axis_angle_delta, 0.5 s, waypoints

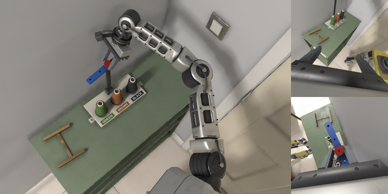R 493 -488 279, 26 33 -91, 79 -61 0, 37. L 409 73 278, -5 -79 -62, -100 3 4, 110. Camera 270 7 1179, 4 -41 -91, -94 -31 10

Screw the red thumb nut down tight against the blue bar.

right position: -0.1 0.0 0.0; rotation: 0.00 -0.03 1.00 7.8
left position: 0.0 0.0 0.0; rotation: -0.13 0.01 0.99 0.1
